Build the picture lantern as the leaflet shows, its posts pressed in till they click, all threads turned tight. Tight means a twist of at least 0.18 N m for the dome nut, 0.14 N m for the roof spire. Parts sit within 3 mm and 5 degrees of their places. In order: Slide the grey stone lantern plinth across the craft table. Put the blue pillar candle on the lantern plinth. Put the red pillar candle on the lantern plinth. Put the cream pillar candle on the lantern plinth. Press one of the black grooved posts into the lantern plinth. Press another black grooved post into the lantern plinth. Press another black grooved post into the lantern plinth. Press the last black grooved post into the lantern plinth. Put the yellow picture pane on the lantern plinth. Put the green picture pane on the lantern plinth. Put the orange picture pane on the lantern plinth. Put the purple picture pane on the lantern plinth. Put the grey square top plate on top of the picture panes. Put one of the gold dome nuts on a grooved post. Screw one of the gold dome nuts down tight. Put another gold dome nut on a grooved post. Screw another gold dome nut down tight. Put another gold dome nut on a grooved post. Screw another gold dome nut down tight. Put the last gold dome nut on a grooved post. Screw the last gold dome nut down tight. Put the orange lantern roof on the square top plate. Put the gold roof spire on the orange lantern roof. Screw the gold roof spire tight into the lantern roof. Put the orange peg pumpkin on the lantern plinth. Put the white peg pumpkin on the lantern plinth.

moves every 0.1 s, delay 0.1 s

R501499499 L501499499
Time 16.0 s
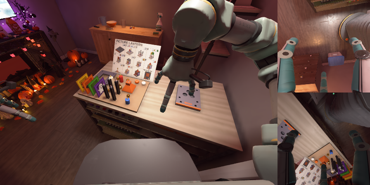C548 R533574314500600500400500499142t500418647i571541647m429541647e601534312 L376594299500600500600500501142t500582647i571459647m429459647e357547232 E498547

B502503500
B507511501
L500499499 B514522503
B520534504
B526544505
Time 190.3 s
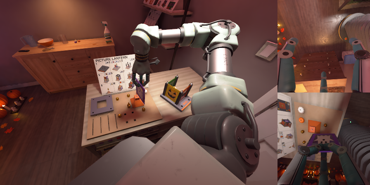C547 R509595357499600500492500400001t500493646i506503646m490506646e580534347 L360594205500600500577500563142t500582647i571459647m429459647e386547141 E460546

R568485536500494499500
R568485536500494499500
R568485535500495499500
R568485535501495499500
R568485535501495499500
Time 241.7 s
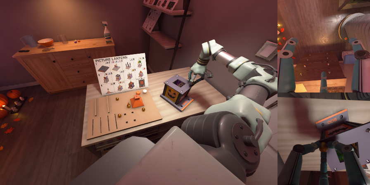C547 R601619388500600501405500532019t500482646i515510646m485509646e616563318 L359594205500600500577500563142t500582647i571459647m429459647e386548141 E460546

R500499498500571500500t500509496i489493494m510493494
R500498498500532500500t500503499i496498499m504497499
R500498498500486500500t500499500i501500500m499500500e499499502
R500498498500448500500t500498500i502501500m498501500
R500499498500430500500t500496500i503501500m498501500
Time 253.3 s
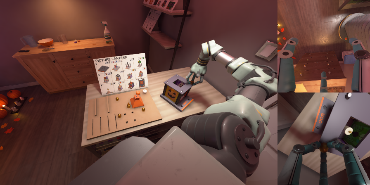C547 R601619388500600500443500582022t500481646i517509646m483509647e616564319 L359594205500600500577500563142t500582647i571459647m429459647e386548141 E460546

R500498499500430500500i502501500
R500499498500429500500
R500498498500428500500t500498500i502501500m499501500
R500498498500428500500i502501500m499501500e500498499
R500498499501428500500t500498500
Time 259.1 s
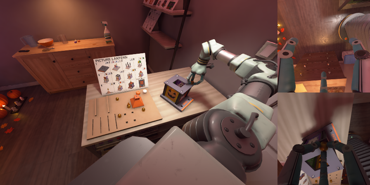C547 R601619388499600500460500408020t500481646i516509646m485509646e616559318 L359594205500600500577500563142t500582647i571459647m429459647e386548141 E460546

R501497498500547500500
R501497498500546500500
R501497498500546500500
R500497498500546500500
R500497498500547500500
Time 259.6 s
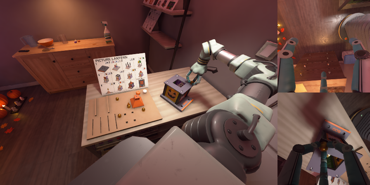C547 R601619388499600500414500449020t500482646i516509646m485509646e616560318 L360594205500600500577500563142t500582647i571459647m429459647e386548141 E460546

R500497498500547500500e499503500
R501497498500547500500
R500497498500546500500
R500497497500546500500
R500497497500546500500m514490492
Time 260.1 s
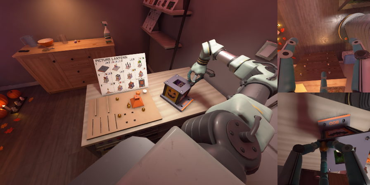C547 R601619388500600501400500509020t500482646i516509646m485509646e616561318 L359594205500600500577500563142t500582647i571459647m429459647e386548141 E460546

R500497497500546500500e499504501
R500496498500546500500
R500496498500547500500
R500497498500544500500
R500497498500533500500
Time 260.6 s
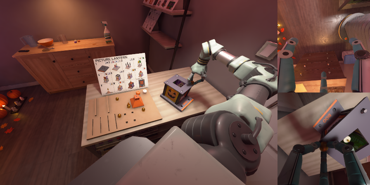C547 R601619388500600501424500565020t500482646i516509646m485509646e616562318 L360594205500600500577500563142t500582647i571459647m429459647e386548141 E460546

hold
hold
hold
hold
hold
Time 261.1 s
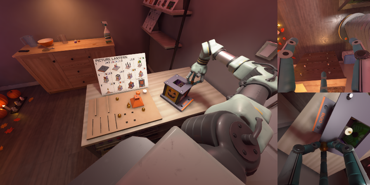C547 R601619388500600500445500584020t500482646i516509646m485509646e616562318 L359594205500600500577500563142t500582647i571459647m429459647e386548141 E460546

R500496498t500506497i492495496m508495496
R500495498500497500500t500501500i499500500m501500500
R500495498500479500500t500498500i501501500m499501500
R500495498500458500500t500497500i502501500m498501500e499499501
R500497498500441500500t500496499i503501499m498501499e499499502
R500498498500433500500t500498500
R500499499500430500500t500499500i501500500m498501500
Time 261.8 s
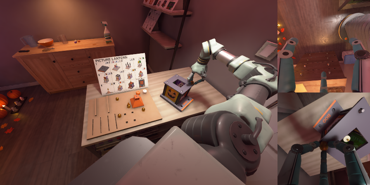C547 R601618388500600500416500555027t500478646i519511646m482510647e616562319 L359594205500600500578500563142t500582647i571459647m429459647e386548141 E460546

R500499499500429500500m499501500
R500499499500429500500
R500498499500429500500t500499500i501500500m499501500e499498501
R500498499500429500500
R500498499500432500500i501501500
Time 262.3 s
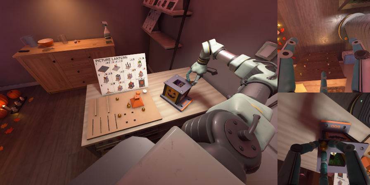C547 R601618388500600500407500464029t500477646i520511646m480512646e616560319 L359595205500600500577500563142t500582647i571459647m429459647e386548141 E460546

R500499499500450500500m499500500
R501499499500470500500
hold
Rt500503500i497498500m503498500
R500498499m504498500
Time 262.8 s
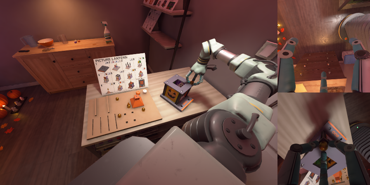C547 R601618388500600500438500421031t500477646i520512646m479512647e616559319 L359594205500600500577500563142t500582647i571459647m429459647e386548141 E460546

Rt500504500i497498500m504498500
Rt500504500i496498500m504498500
Rm504498500
Rt500499501i496498501m501500500
Rt500502499i497498499m504498498
Rt500507496i491495495m510494494
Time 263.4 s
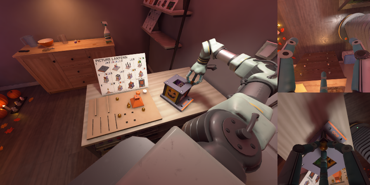C547 R601618388500600500438500421023t500480647i516509647m483510647e616559319 L359594205500600500578500563142t500582647i571459647m429459647e386548141 E460546

Rt500512495i487492492m515491492
Rt500509496i490494494m511493494
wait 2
R500499499500513500500
R500499499500527500500
R500499499500538500500
R501499499500543500500
R501499498500544500500e500504498
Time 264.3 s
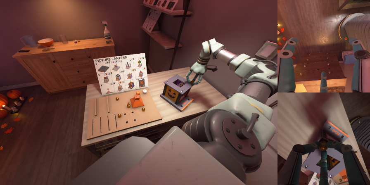C547 R601618388500600500424500435020t500482646i515508646m485509646e616559319 L359594205500600500577500563142t500582647i571459647m429459647e386548141 E460546

R501499498500545500500
R501500498500545500500m509492495
R501500499500544500500
R501500499500544500500
R501500499500544500500t500509496i489494494m511491494e499504500
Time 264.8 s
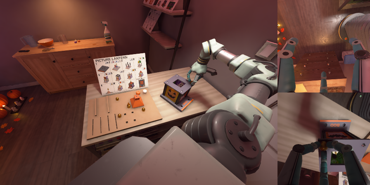C547 R601618388500600500401500489019t500482646i515508646m485509646e616560319 L359594205500600500577500563142t500582647i571459647m429459647e386548141 E460546

R501500499500545500500t500511495i487493493m513490493
R501500498500545500500t500512495i486492492m514489492
R501500498500544500500
R501500498500544500500
R501500498500544500500
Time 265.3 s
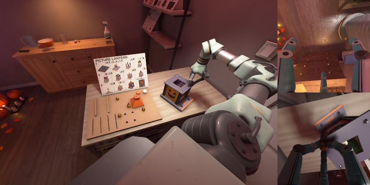C547 R601618388500600500411500546019t500482646i515509646m485509646e616561319 L359594205500600500577500563142t500582647i571459647m429459647e386548141 E460546

R501500498500542500500e499505500
R501500498500532500500
hold
hold
hold
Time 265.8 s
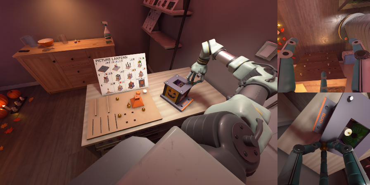C547 R601618388500600500444500583019t500483646i515509646m485509646e616563319 L359594205500600500578500563142t500582647i571459647m429459647e386548141 E460546

hold
hold
Rt500506497i493495496m507494496
R501501498500496500500t500501500i499500500m501500500
R501501498500478500500t500498500i501501500m499501500
R501501499500458500500t500497500i502501500m498501500
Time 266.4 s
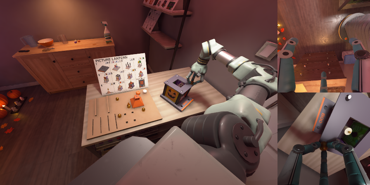C547 R601618388500600501445500583021t500482646i515510646m484510646e616563319 L360595205500600500577500563142t500582647i571459647m429459647e386548141 E460546

R500501499500440500500t500496500i503501500m497501500
R500500500500432500500
R500499499500429500500i502500500e499497502
R500498499500429500500m499501500
R500498499500429500500t500499500i502500500
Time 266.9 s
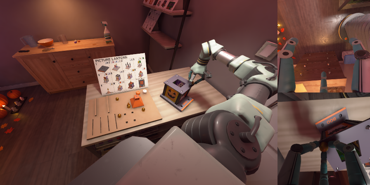C547 R601619388500600500402500520028t500478646i518511646m481512647e616561319 L359594205500600500577500563142t500582647i571459647m429459647e386548141 E460546

R500498499500429500500m499500500
R500498499500429500500t500498501m499500500
R500499499500432500500i501501500e499498501
R500499499500450500500
R500499499500470500500
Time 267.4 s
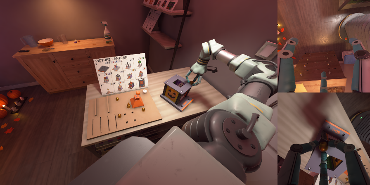C547 R601619388500600500425500433031t500476647i520512646m480512647e616559319 L359594205500600500577500563142t500582647i571459647m429459647e386548141 E460546

hold
Rt500505500i497498500m504498500
Rt500506500i496498500m504497500
Rt500506500i496498500m504497500
Ri496498500m505497500
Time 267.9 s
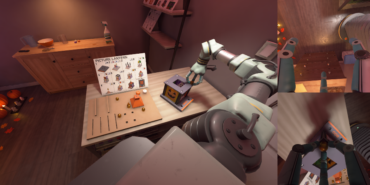C547 R601619388500600500438500421025t500480647i518511646m482510647e616559319 L359594205500600500577500563142t500582647i571459647m429459647e386548141 E460546

Rt500500499i496497500m501500499
Rt500504498i498498499m503498498
Rt500509496i492495496m509494495
Rt500514494i487493492m515491492
Rt500511495i489494494m512493494
Rt500511496
Ri490494495
Rt500510496
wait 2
R500498498500513500500
R500498498500527500500
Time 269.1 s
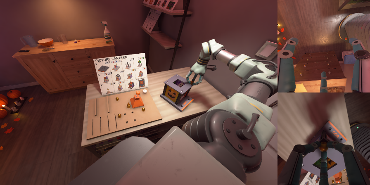C547 R601619388500600500438500421021t500482647i516509646m484510646e616559319 L359594205500600500577500563142t500582647i571459647m429459647e386548141 E460546

R500498498500538500500
R500497498500543500500m510492495
R500497498500544500500
R500497498500544500500e499503500
R500497499501544500500
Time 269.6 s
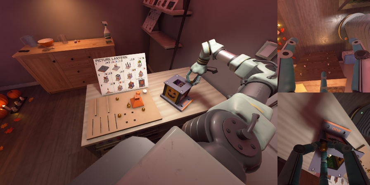C547 R601619388500600500411500455021t500482647i515509646m484510646e616559319 L359594205500600500577500563142t500582647i571459647m429459647e386548141 E460546

R500497499501544500500
R500497498501545500500m511491494
R500497498500545500500
R500497498500545500500e499504500
R500497498500544500500t500511495i489494494
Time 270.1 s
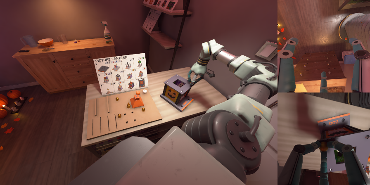C547 R601619388500600501401500513021t500482647i516509646m484510646e616561318 L359594205500600500578500563142t500582647i571459647m429459647e386548141 E460546

R500497498500544500500t500512495i486493493m513489493
R500497498500543500500t500513494i484494492m514488492
R500498498500493500500t500514494i483494491m514486491
Ri482496491m513484490
Ri482497491m513483490
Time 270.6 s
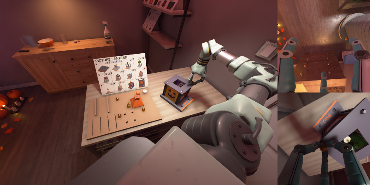C547 R601619387500600500420500560020t500483647i517506646m486512647e616562318 L359594205500600500577500563142t500582647i571459647m429459647e386548141 E460546

hold
hold
R500499500500505500500t500516492i482492490m520484487
R501499500500512500500t500524486i473487482m530479477
R501499500500518500500t500527484i471485479m532478474
